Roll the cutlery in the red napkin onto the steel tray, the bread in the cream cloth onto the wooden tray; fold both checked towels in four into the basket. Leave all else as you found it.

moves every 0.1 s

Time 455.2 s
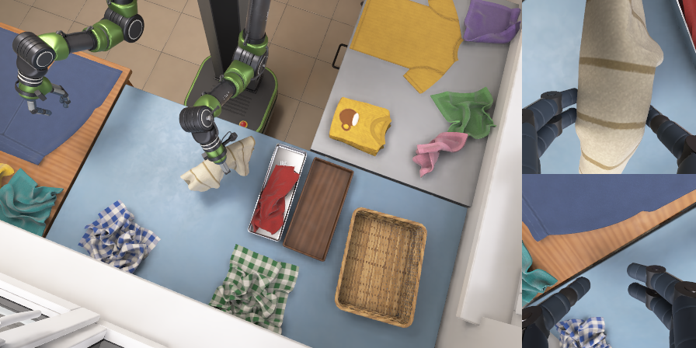C577 R335760367497600491575508565039t500471646i512527647m488527647e386755444 L470780326500600500557500418061t500540646i512463647m488462647e496759412

L543499483499487499500
L543499483499487499500
L543499483500487499500
L543499483500487500500
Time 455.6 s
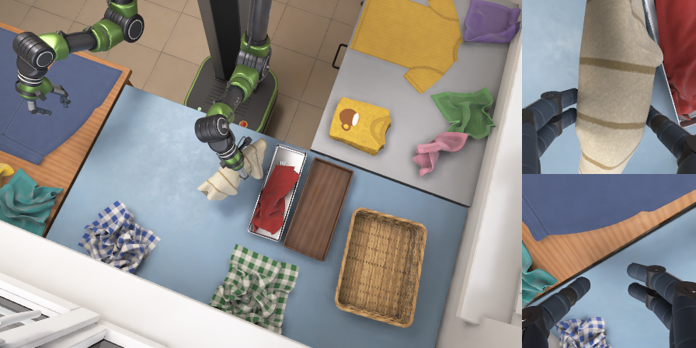C577 R335760367497600491575508565039t500471646i512527647m488527647e386755444 L483780321500600500568500427061t500540646i512463647m488462647e498758409

L543499483500487500500
L543499483500487500500
L542499483500487500500
L542499484500487500500
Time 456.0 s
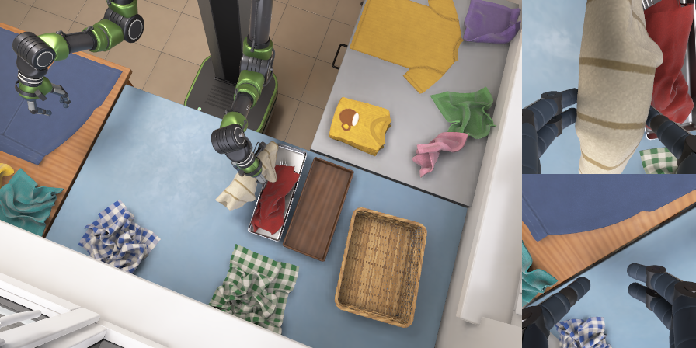C577 R335760367497600491575508565039t500471646i512527647m488527647e386756444 L497780315500600500578500438061t500540646i512463647m488462647e501757404

L542498483499487499500
L542499484499487499500
L542499483499487499500
L541500484500488500500
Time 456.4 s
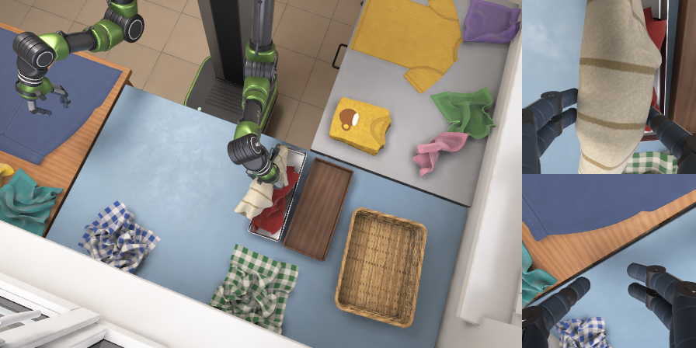C577 R335760367497600491575508565039t500471646i512527647m488527647e386756444 L510780309500600500586500449061t500540646i512463647m488462647e504755399

L540501485500489500500
L538502486500491500500
L536503487500492500500
L535504487500493500500
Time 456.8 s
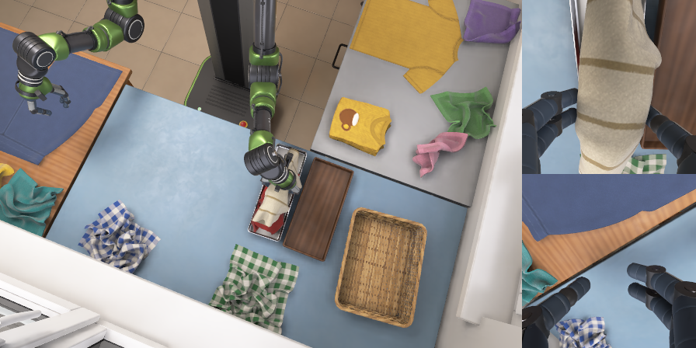C577 R335760367497600491575508565039t500471646i512527647m488527647e386756444 L522781304500600500591500459061t500540646i512463647m488462647e507753394

L534504488499494499500
L532504488499495499500
L530504489499495499500
L526503491500495500500
